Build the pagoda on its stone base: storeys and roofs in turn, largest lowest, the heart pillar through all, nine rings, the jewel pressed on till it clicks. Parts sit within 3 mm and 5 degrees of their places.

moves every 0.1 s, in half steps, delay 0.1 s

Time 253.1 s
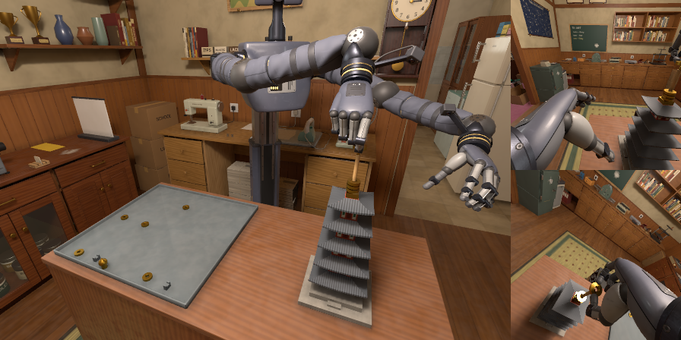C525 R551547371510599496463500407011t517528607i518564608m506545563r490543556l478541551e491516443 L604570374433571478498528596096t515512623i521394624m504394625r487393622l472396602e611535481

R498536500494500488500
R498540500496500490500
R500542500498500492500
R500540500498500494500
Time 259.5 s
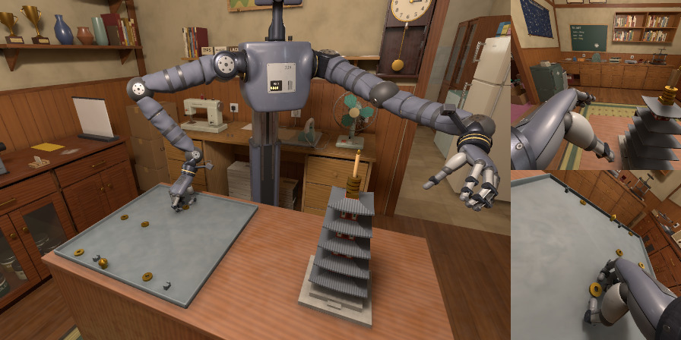C525 R426643467506600496445500416022t517521606i517573607m506544574r490540566l479539559e391531496 L604570374433571478498528596096t515512623i521394624m504394625r487393622l472396602e611535481

hold
R502502500
hold
Rt500504500i500496500
Rt500505500
Ri500495500
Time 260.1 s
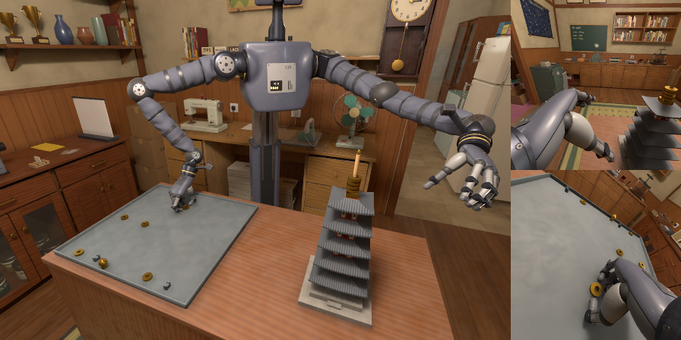C525 R426644467506600496445500416019t517523606i517570607m506544574r490540566l479539559e391531496 L604570374433571478498528596096t515512623i521394624m504394625r487393622l472396602e611535481

R500502500i501496500
Ri501496500
Rt501502501i501496501
Rt501503501i500496501
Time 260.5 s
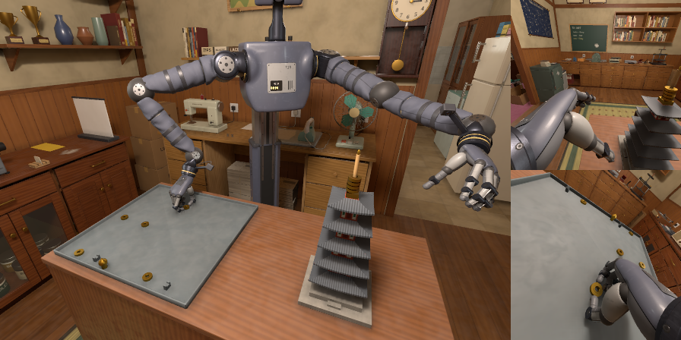C525 R426643467506600496445500416014t517526606i518565608m506544574r490540566l479539559e391531496 L604570374433571478498528596096t515512623i521394624m504394625r487393622l472396602e611535481

Rt501504500i500496500
Rt500501499i500499499
Rt500502498i500497498m500500498r500500498l500501499
R500500500t500504498i500496498m500500497r500500497l501500497
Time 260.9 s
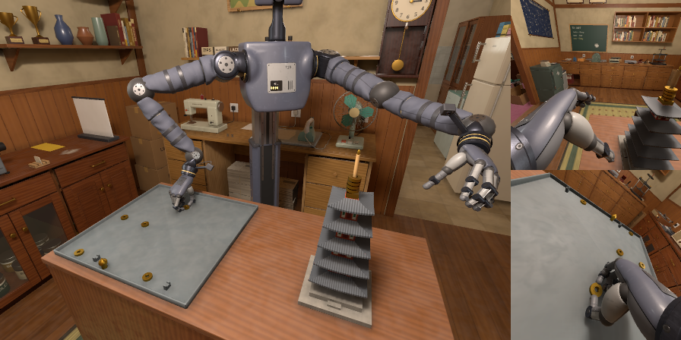C525 R426644467506600496445500416012t517527606i518564607m506544573r490540565l479539559e391531496 L604570374433571478498528596096t515512623i521394624m504394625r487393622l472396602e611535481

R498482500t500503499m500500497
R498460496t500504500i501495499m500500497r500500497l501501497
R500440488m500500497r500500497l501500497
R504426482500498500500
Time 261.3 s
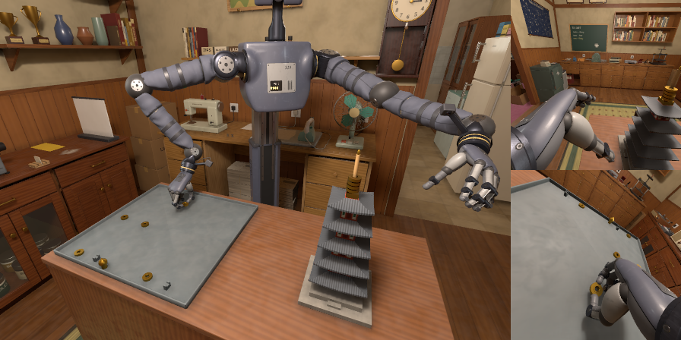C525 R426634465506600496445500416011t517528607i518564608m506544569r490540561l479539555e389524497 L604570374433571478498528596096t515512623i521394624m504394625r487393622l472396602e611535481

R514412470500494500500m500500497r500500497l500500498
R526402458500492500500
R538402450500492500500t500503498m500500497r500501497l500501498
R550406444500492500500
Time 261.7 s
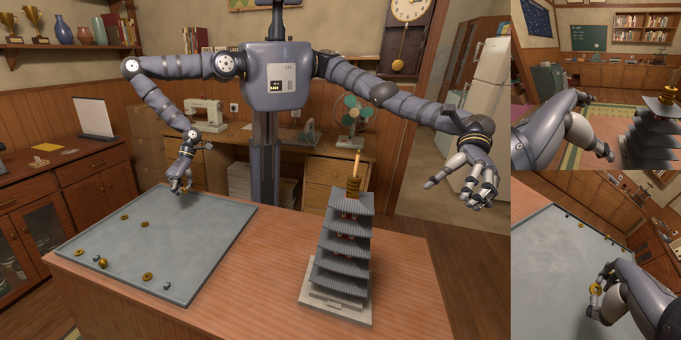C525 R431615457506600496450500414011t517528607i518564608m506544567r491540559l479540553e388510500 L604570374433571478498528596096t515512623i521394624m504394625r487393622l472396602e612535481

R558410440500490500500m500500497
R562416438500490500500r499501499l500501499
R566422436500492500500
R572426435500492500500m500501498r499501499
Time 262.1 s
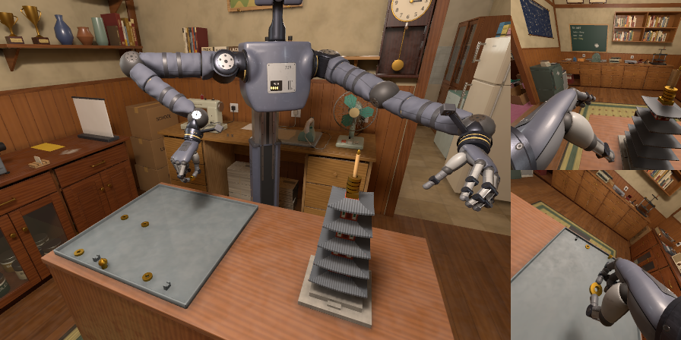C525 R447594442506600497456500410011t517528607i518564608m506544564r490541557l479541552e388511498 L604570374433571478498528596096t515512623i521394624m504394625r487393622l472396602e612535481

R574430433500492500500
R576434433498490500500e528562438
R580438433498490498500r500501499l500501499e543558424
R582440431500492500500e553558414
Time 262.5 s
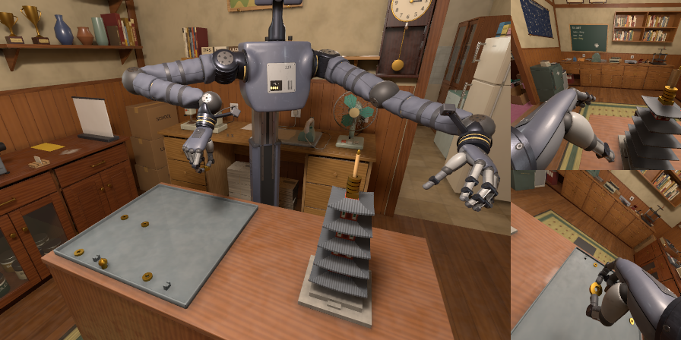C525 R463581429507600497462500407011t517528607i518564608m506545562r490542556l478541551e394524485 L604570374433571478498528596096t515512623i521394624m504394625r487393622l472396602e611535481

R584444431500492500500e565552410
R586444431500492500500
R586446433500492500500
R586448433498492500500
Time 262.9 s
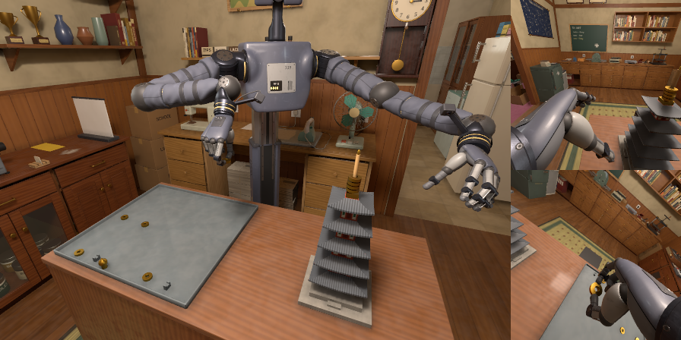C525 R482568413506600498468500405011t517528607i518564608m506545562r490542556l478542551e411534465 L604570374433571478498528596096t515512623i521394624m504394625r487393622l472396602e612535481

R588450433498490500500
R590452433498490500500
R590454433498492498500e590482441
R592456433498492498500
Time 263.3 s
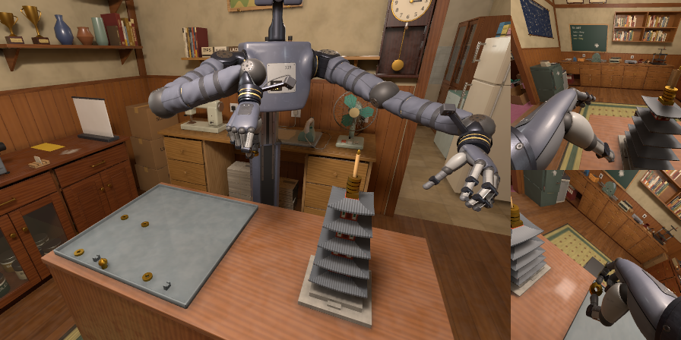C525 R505556396507600498476500403011t517528607i518564608m506545562r490542556l478542551e432533450 L604570374433571478498528596096t515512623i521394624m504394625r487393622l472396602e612535481

R594458435498492500500
R594462435498492500500
R594464435498492500500
R596464437498492500500
